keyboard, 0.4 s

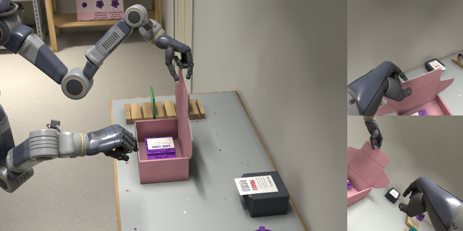R -118 788 1091, 57 79 24, 73 -62 30, 9, tips 15 29 124, 15 63 125, 6 44 75, -10 40 66, -22 39 60. L 26 732 1425, 15 90 -40, -99 10 -13, 11, tips 15 -29 125, 15 -65 126, 6 -44 74, -10 -41 65, -21 -39 59. Base. Camera 1041, 0 53 85, 100 0 0

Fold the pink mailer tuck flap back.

L> w1 x6 thumb 0 -6 0 index 1 7 0
